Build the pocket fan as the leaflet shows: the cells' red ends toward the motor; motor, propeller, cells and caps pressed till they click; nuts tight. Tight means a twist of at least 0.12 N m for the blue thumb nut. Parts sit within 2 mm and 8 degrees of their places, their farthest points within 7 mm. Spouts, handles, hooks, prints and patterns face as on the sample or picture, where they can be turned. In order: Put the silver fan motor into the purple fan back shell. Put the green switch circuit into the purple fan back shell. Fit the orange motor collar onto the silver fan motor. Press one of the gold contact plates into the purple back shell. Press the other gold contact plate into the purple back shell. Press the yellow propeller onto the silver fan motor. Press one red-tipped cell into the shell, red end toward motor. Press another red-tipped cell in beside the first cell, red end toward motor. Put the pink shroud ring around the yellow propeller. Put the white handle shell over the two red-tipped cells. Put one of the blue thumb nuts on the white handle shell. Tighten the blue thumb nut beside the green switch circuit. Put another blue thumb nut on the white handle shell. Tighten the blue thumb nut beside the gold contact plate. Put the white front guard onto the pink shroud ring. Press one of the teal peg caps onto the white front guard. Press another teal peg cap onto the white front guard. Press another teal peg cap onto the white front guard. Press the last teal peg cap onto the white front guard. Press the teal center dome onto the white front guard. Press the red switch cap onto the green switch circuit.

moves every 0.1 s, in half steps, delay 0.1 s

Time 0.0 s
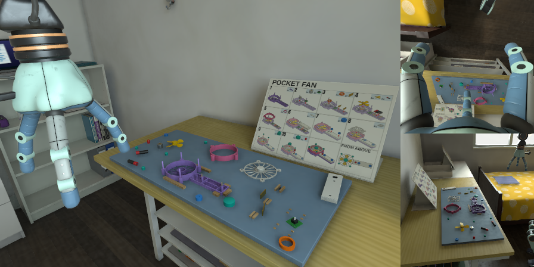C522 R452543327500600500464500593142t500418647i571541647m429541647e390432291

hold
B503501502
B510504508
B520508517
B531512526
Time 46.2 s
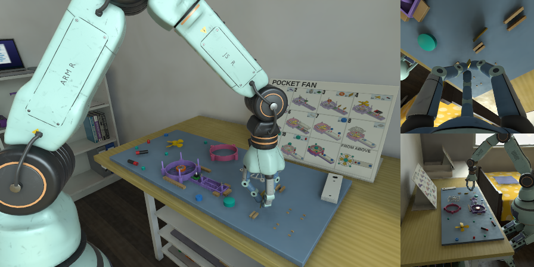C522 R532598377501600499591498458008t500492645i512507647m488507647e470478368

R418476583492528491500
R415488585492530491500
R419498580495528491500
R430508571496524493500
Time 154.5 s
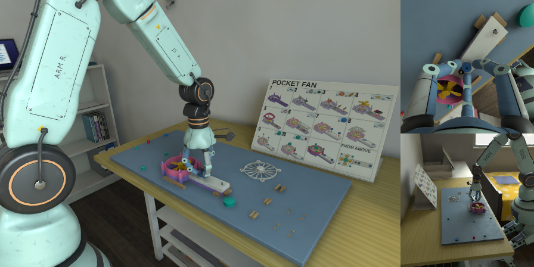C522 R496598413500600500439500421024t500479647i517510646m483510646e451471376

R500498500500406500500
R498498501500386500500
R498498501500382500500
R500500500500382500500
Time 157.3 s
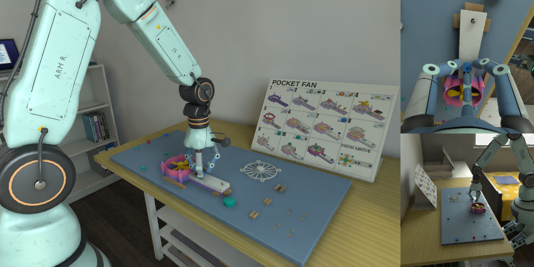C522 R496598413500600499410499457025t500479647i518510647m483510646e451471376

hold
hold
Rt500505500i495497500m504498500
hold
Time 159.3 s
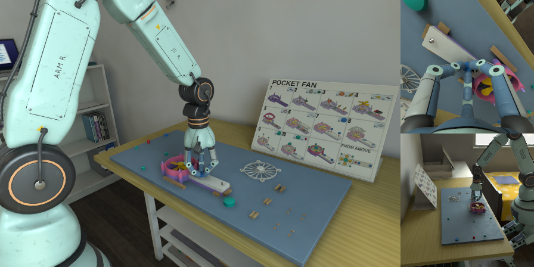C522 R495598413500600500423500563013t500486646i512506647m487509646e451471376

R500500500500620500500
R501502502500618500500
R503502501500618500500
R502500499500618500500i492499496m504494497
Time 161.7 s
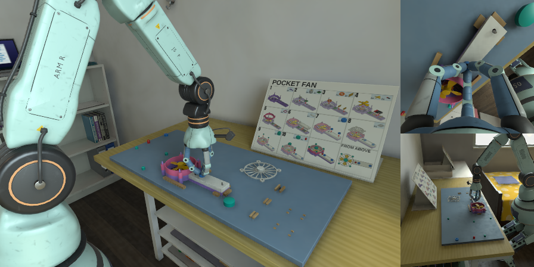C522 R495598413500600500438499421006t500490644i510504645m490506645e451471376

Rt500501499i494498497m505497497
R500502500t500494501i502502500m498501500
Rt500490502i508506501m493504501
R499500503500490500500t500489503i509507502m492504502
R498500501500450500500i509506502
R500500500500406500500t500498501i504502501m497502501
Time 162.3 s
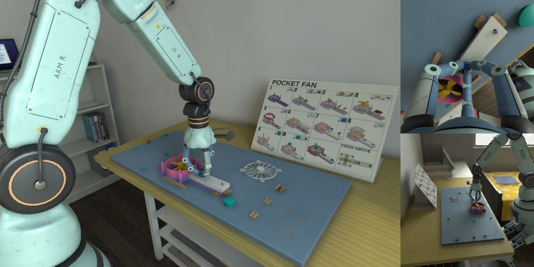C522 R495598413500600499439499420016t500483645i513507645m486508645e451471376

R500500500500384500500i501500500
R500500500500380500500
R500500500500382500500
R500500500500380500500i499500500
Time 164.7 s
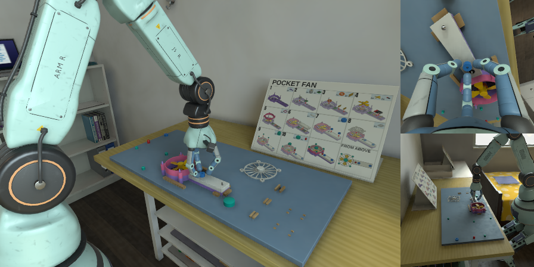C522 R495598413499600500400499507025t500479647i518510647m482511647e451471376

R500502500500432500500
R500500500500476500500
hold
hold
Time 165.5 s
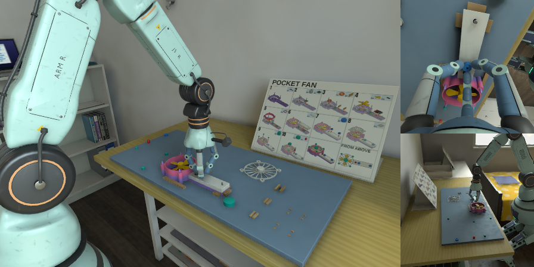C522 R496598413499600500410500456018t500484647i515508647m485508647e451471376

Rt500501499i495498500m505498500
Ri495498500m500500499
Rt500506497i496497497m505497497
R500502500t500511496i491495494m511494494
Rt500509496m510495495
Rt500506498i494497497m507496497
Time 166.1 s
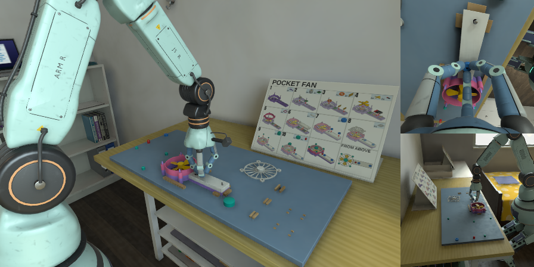C522 R496598413500600500410500456011t500487646i511506646m487507646e451471376

R497502499500508500500
R499504498500548500500
R500504500498594501500t500505498i495498497m506497497
R500504500498616501500t500505498i494497497m507496497
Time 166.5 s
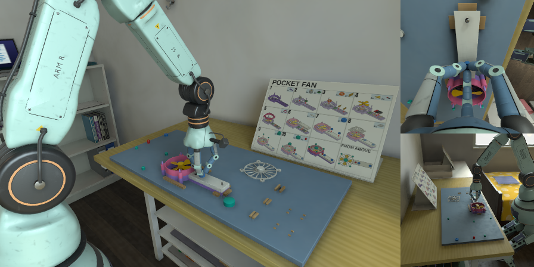C522 R495598413500600500402500480006t500490645i510505645m489506645e451471376

R500506500500618500500t500505498i492497496m507495496
R500506500500620500500i491496495m508495495
R500506500500620500500t500505497i490496494m509494494
R500506500500620500500t500506497i489495494m510493494
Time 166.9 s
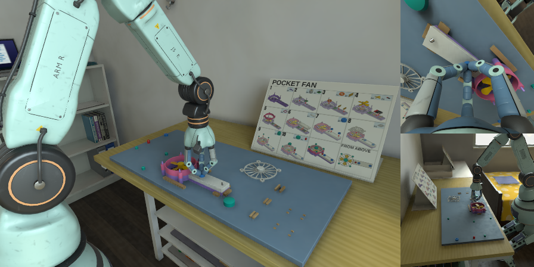C522 R495598413500600500422500563005t500491645i510505645m490507645e451471376

R500504500501622502500
R500504500501620502500
R502504499500620500500
R502504499500618500500
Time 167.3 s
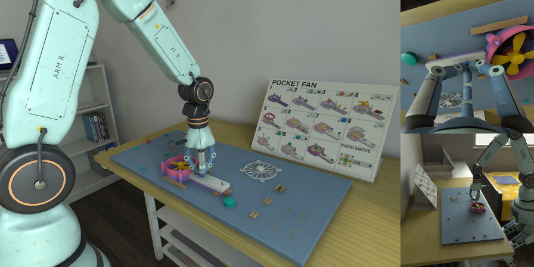C522 R495598413500600500502500600005t500491645i511505645m490507645e451471376

R502504499500618500500
R502504499500620500500
R502504499500622500500
R502504499501620502500
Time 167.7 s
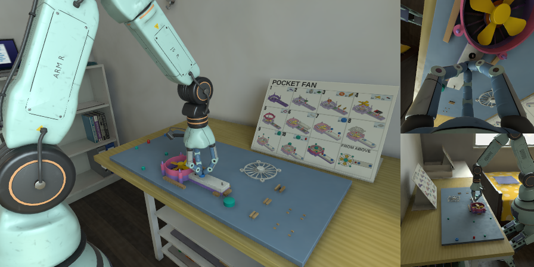C522 R495598413501600500578499562005t500491645i511504645m491507645e451471376

R502504499500622500500
R502504499500620500500
R502504499500620500500
R502504499500620500500
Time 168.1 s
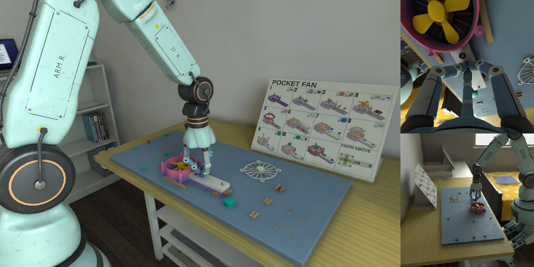C522 R495598413500600500597500477005t500491645i511504645m491506645e451471376

R500504500500620500500
R499504498500620500500
R501504497498620501500
R502504499498620501500
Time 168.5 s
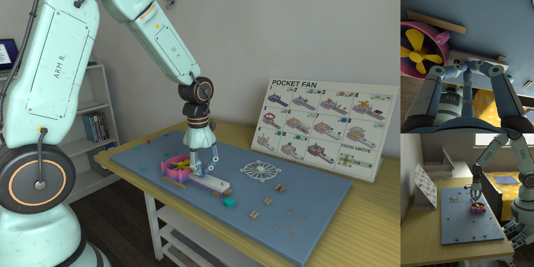C522 R495598413500600500552500415005t500491645i511504645m491506645e451471376

R500504500500622500500
R499504498500622500500
R499504498500612500500
R500504500498570501500
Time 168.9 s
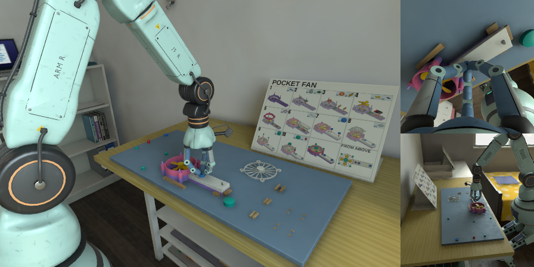C522 R495598413500600500456500410005t500491645i511504645m491506645e451471376

R500504500498524501500
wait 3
R500502500t500503498i492498496m506496496
Rt500495500i501503499m498501499
R500500500500492500500t500489502i506506501m492504501
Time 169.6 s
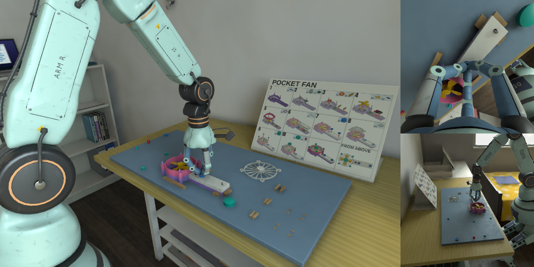C522 R495598413500600500439499421005t500491645i511504645m491506645e451471376

R500500500500452500500t500488503i507507502m491504502
R500500500500406500500t500490502
R500500500500384500500t500497500i503502501m497502501
R500500500500384500500
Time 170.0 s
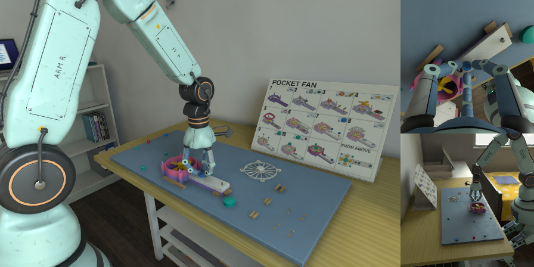C522 R495598413500600499472499404024t500479647i517510647m483510646e451471376

R500500500500384500500t500501500
R500500500500380500500
R500500500500382500500
R500500500500382500500
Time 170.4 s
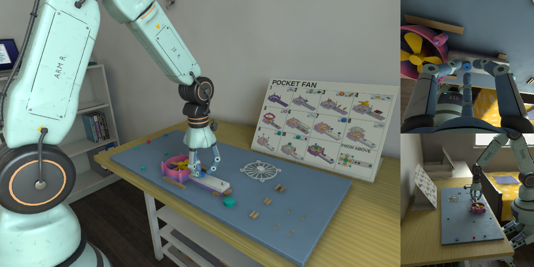C522 R495598413500600499547499412025t500479647i517510647m482511647e451471376

R500500500500380500500
R500500500501382502500
R500500500501382502500
R500500500500382500500
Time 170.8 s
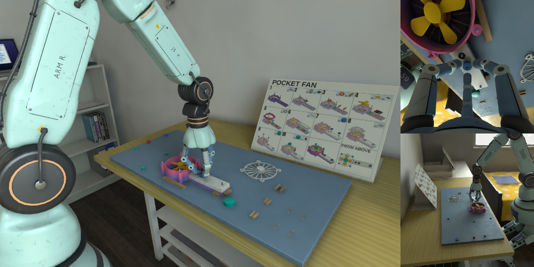C522 R495598413500600500600500493025t500479647i518510647m482511647e451471376

R500500500500380500500
R500500500500382500500
R500500500500382500500
R500500500500382500500
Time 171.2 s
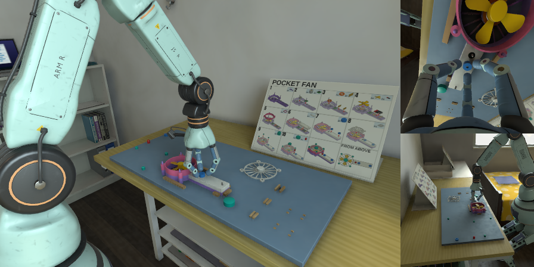C522 R495598413500600500568500574025t500479647i518510647m482511647e451471376

R500500500500380500500
R500500500500382500500
R500500500500382500500
R502500499500382500500
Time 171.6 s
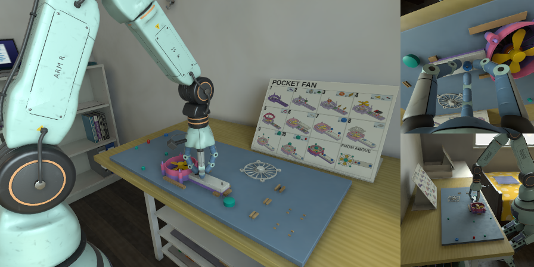C522 R495598413500600500485500599025t500479647i518510647m482511647e451471376

R502500499500380500500
R500500500500380500500
R500500500500380500500
R500500500500382500500
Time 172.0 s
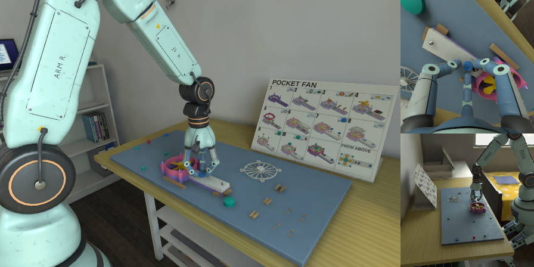C522 R496598413499600500419500559025t500479647i518510647m482511647e451471376

R500502500502382499500
R500504500502390499500
R499504498500430500500
hold
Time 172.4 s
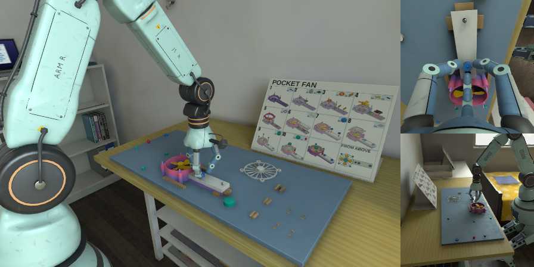C522 R496598413500600500406500466025t500479647i518510647m482511647e451471376

hold
R500498500500500500500
hold
Rt500505500i495497500m504497500
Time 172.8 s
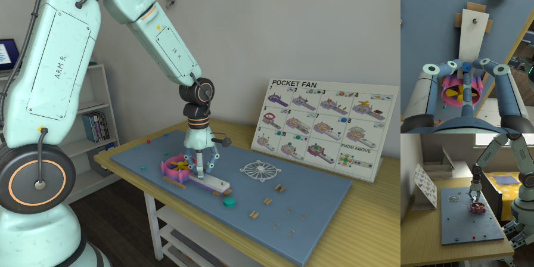C522 R495598413499600500410499456025t500479647i518510647m482511647e451471376

hold
Rt500505500m505497500
Rt500505500i495497500m505497500
Rt500501500i495497500m501500500
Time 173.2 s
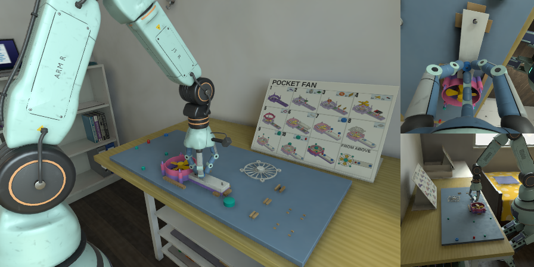C522 R495598413499600500410499456016t500484647i513508647m485508647e451471376

hold
R500502500t500505498i495497497m507496497
Rt500508496i493496495m510494495
hold
Rt500506497m508495496
R500502500500508500500t500505498
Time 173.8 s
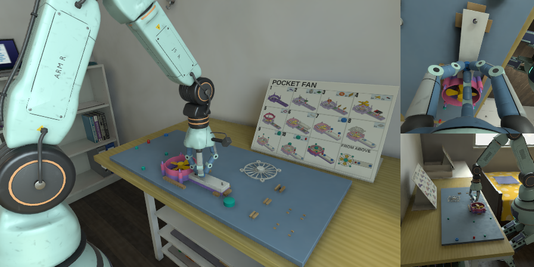C522 R495598413499600500410499456011t500486646i511507647m487507647e451471376

R500504500500550500500
R500504500500594500500t500502499i494497497m506496497
R502504499500616500500t500503499i493496496m507495496
R502504499500622500500t500504499i492496496m508495496
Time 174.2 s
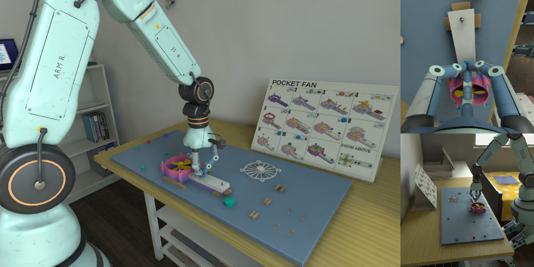C522 R495598413500600500401500489005t500490645i509505645m490506646e451471376

R502504499498620501500t500505498i491495495m509494495
R502504499498622501500t500505497i490494494m510493494
R502504499500622500500t500506497i489493493m511492493
R502504499500620500500
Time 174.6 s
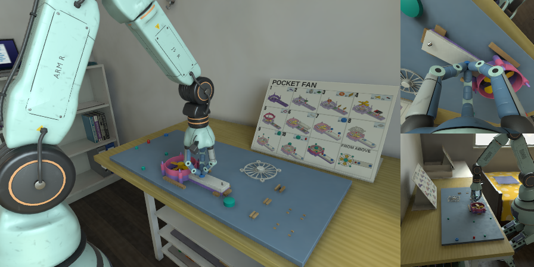C522 R495598413500600500430500571005t500491645i509505645m491507646e451471376

R502504499500620500500
R502504499500622500500
R501504497500622500500
R501504497500622500500
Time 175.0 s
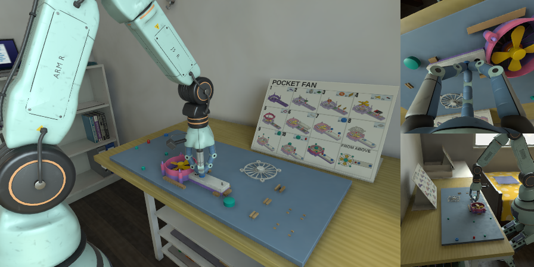C522 R495598413500600500511500599005t500491645i510505645m491507646e451471376

R499504498500622500500
R499504498500620500500
R499504498501620502500
R499504498501620502500
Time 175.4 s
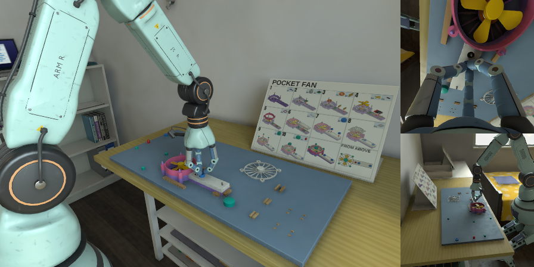C522 R495598413501600500585499553006t500491645i513501646m493510645e451471376

R500504500498622501500
R500504500498620501500
R499504498500620500500
R498504497500622500500
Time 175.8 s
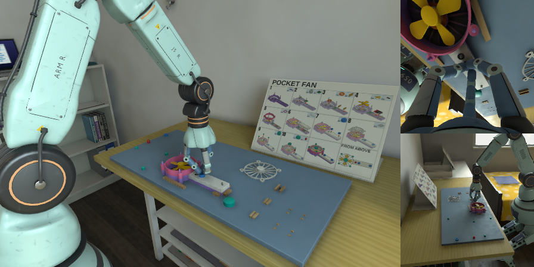C522 R496598413500600500594500467007t500491644i512498645m498513644e451471376

R499504498500622500500
R501504497500622500500
R500502496498624501500
R500502496498622501500t500506497i486503495
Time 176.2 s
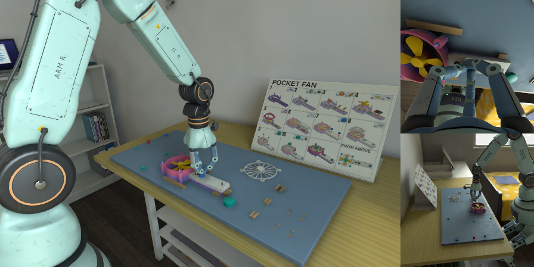C522 R496598413500600500533500406000t500492644i511495644m501505641e451471376

R500502496498622501500
R498502497498612501500
R496502497498570501500
R495502496500526500500t500500503i495508503m493500506
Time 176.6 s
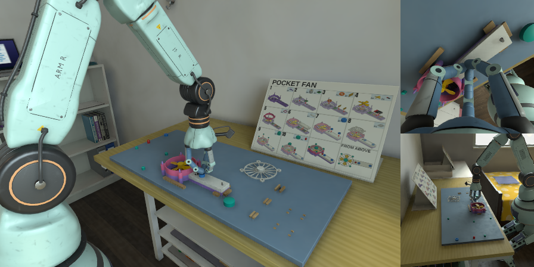C522 R496598413500600500448500414000t500492644i511496644m500504641e451471376

hold
Rt500501502m495499505
Rt500493500i502509499m488503502
Rt500485500i510511499m480508502
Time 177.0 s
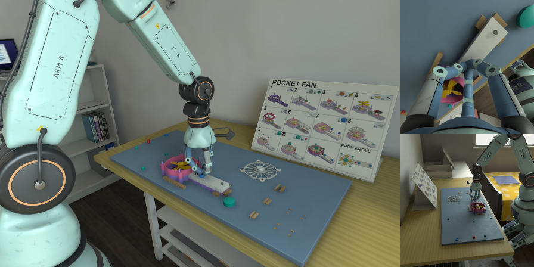C522 R496597413500600501439501421001t500491647i511500647m497505645e451471376

R497504499t500483499i511513499m478509502
Rt500489500i508509500m479509503
R500500500t500499500i502502500m490505502
Rm501500500
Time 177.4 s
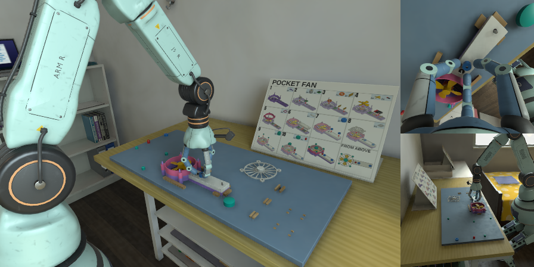C522 R495598413500600500439500421033t500475646i520512646m478512646e451471376

Rt500503500i498498501m506498500
R500498500
R500484500
R500470500m502499500
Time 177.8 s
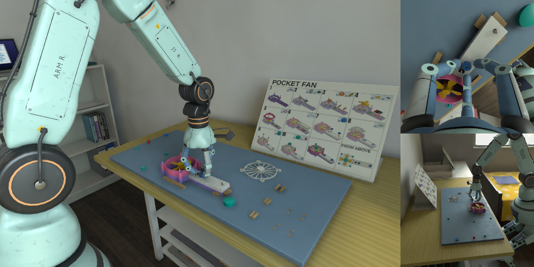C522 R495598413500600500439500421029t500478646i519511647m479512647e451471376

R500464500
R500468500
R500480500
hold
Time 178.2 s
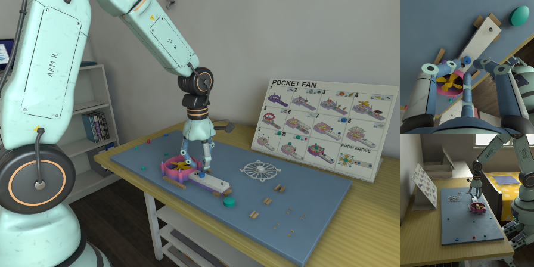C522 R495591413500600500439500421027t500478646i519511647m481511647e447469373

hold
hold
Rt500498501i502501501m498501501
Rt500485505i514508504m487508504
Rt500464506i532518505m468519505
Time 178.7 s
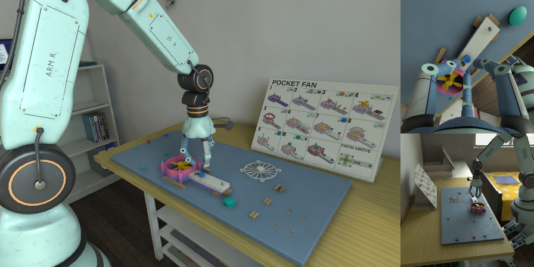C522 R495590413500600500439500421028t500478647i519511647m481511647e447468372

Rt500453501i544525500m456526500
Rt500459496i539523496m460523496
Rt500473494i525514494
Rt500486496
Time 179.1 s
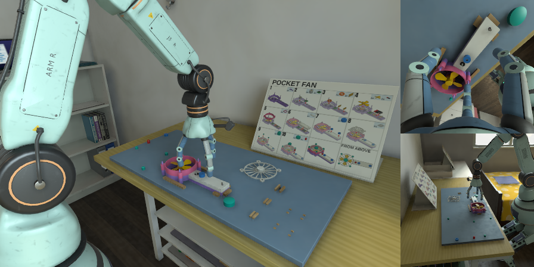C522 R495590413500600500439500421122t500431650i560535651m440535650e447468372

Ri504502498
hold
R500498504t500507500i494497499m506497499
R494488517500496500500t500514500i490494500m510494500
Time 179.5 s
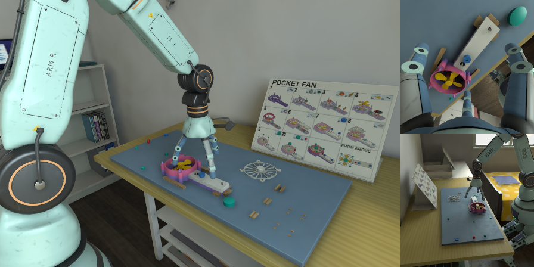C522 R495590413500600500439500421142t500417647i571541647m429541647e447468372

R484480537498490501500i490494500
R470490569500474500500t500509500i490494500m509495500
R460506596500458500500t500506500i490495500m509495500
R454514611500446500500t500505500i490495500m509495500
